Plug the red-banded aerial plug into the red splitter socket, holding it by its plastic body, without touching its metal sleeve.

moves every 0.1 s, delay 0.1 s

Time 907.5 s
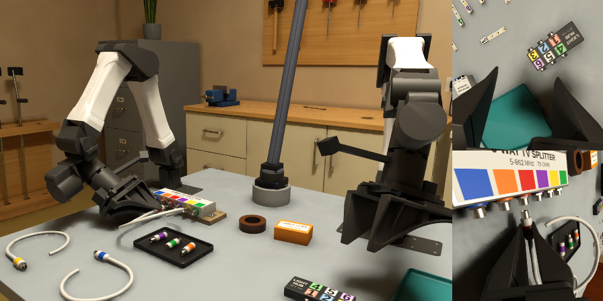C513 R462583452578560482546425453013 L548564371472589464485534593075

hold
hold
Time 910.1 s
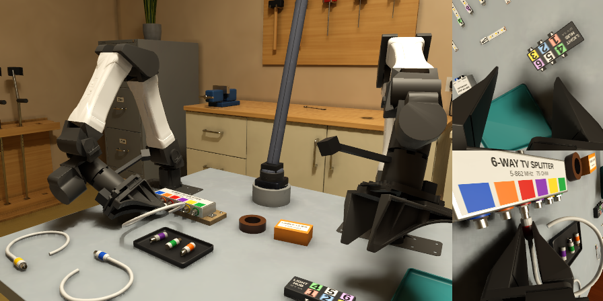C513 R463583454579559484545426451013 L548564371472589464485534593075

R539466566536490484500
R543459576541489482500
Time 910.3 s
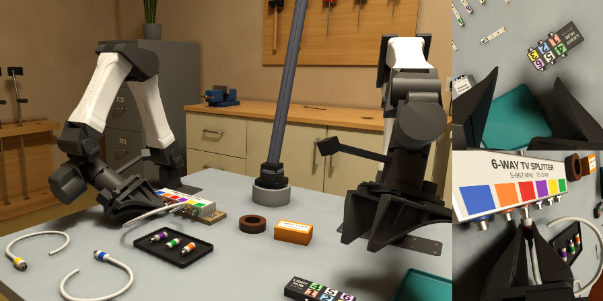C513 R464583455580559485545426450013 L548564371472589464485534593075

R544457576542489482500
R543457576
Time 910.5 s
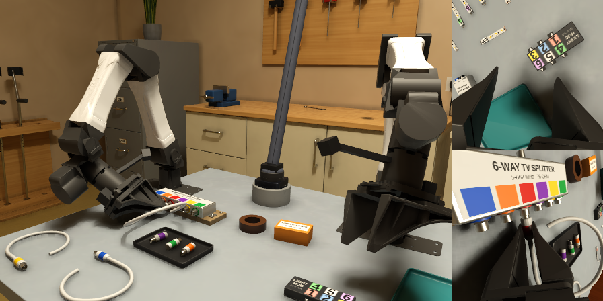C513 R465583456579559486546426450013 L548564371472589464485534593075

hold
hold
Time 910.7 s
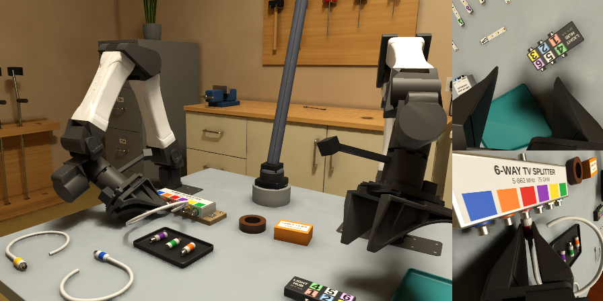C513 R465583457579560485547426451013 L548564371472589464485534593075

hold
R536462563539493482500
R530468553534494483500
R525474544528496486500
R520481536523497489500
R514487527517498491500
R509492518511498494500
R504497510506499497500
R498501500501500500500
R492504491495501503500
R487506483490502505500
R486507482489501506500
R487507482
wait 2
R494502493495500502511
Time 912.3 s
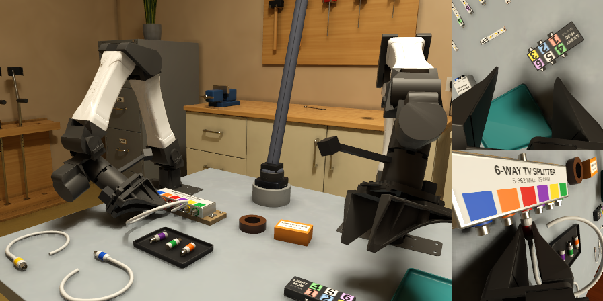C513 R464583455578560483547425453013 L548564371472589464485534593075

R497498501500499500500
R492493504502499499500
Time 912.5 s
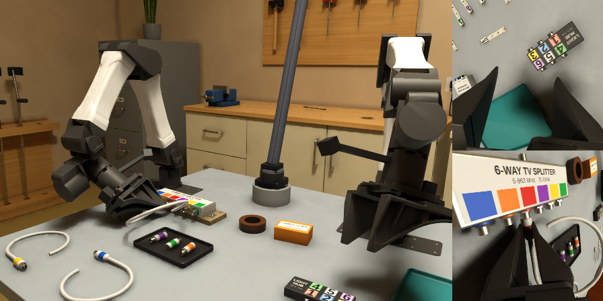C513 R464583455578560483547425454023 L548564371472589464485534593075

R485486506503499499500
R475474504501505503500
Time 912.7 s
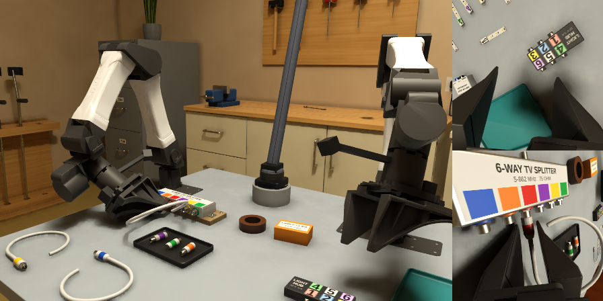C513 R464582455578560483547425454024 L548564371472589464485534593075

R468464502498510509509
R467456502495515513500
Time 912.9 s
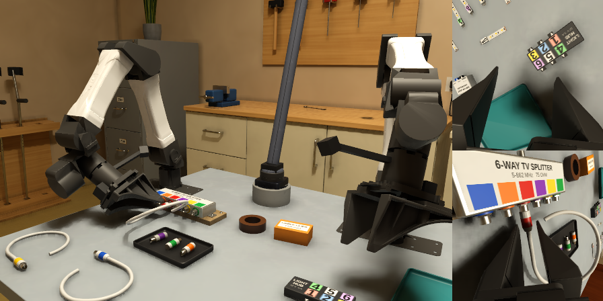C513 R460580455578560481546425452032 L548564371472589464485534593075

R469449502492517516503
R476450501491516515500
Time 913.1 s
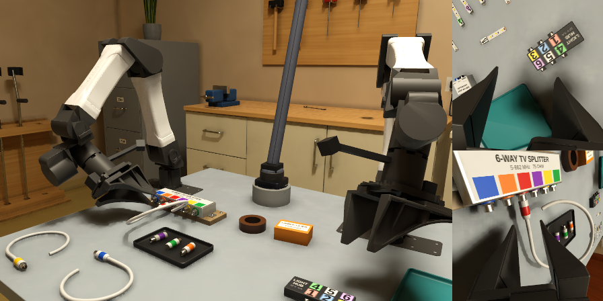C513 R456575455573564474547426452036 L548564371472589464485534593075

R484460501494513512500
R491474502498509507500
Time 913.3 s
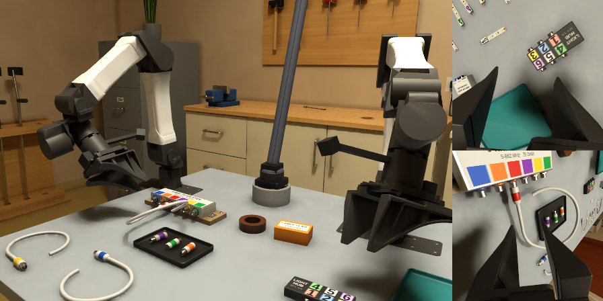C513 R452567455564567463550427454036 L548564371472589464485534593075

hold
hold
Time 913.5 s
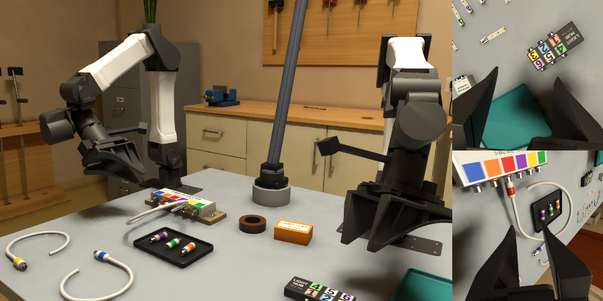C513 R451564455561568460550427453036 L548564371472589464485534593075

hold
R496495500
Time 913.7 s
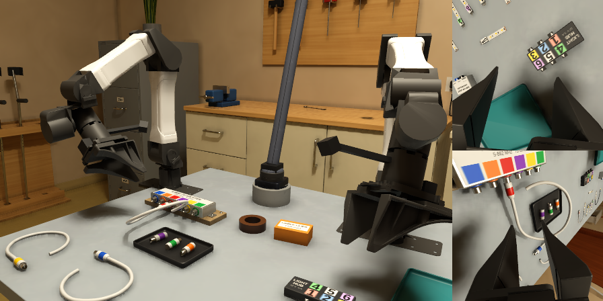C513 R451564455561568460550428452036 L548564371472589464485534593075

hold
hold
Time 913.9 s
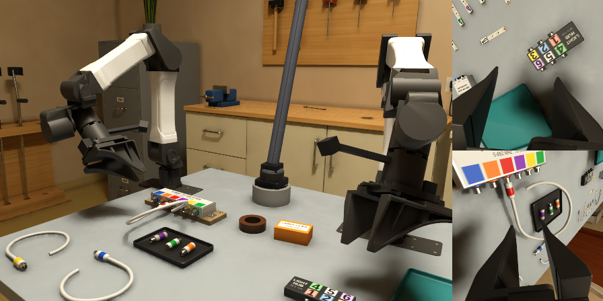C513 R451564455561568460550428452036 L548564371472589464485534593075

hold
hold
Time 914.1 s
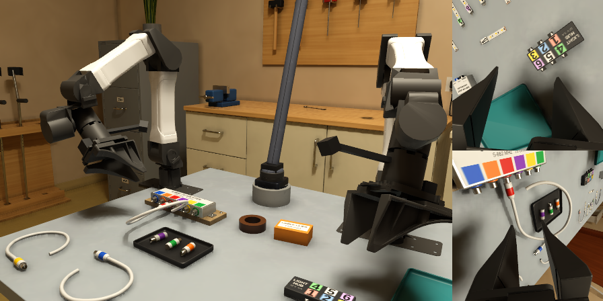C513 R451564455561568460549428452036 L548564371472589464485534593075

hold
hold
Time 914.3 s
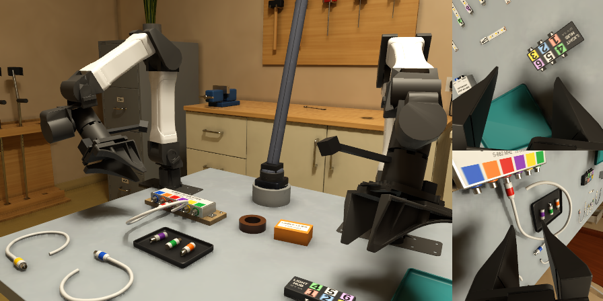C513 R451563455561568460549428452036 L548564371472589464485534593075

hold
hold
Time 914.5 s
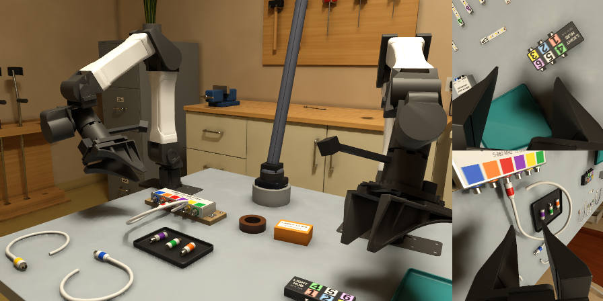C513 R451563455561568460549428452036 L548564371472589464485534593075

done
